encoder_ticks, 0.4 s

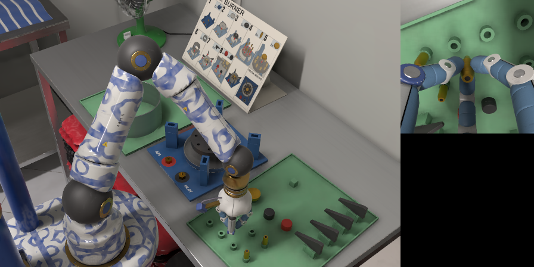R joints -26 34 -56 128 45 41 -107, 386 -128 81, 0 0 -100, 71 71 0, 9, tips 0 -12 146, 11 6 147, -11 6 147. Torso joints 583. Base. Camera -149 -734 1175, 42 59 -69, 82 -58 0
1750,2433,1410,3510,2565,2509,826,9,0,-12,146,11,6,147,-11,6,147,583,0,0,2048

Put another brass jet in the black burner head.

1534,2401,1330,3476,2494,2579,1041,0,0,3,137,-9,-5,133,9,-5,133,582,0,0,2048
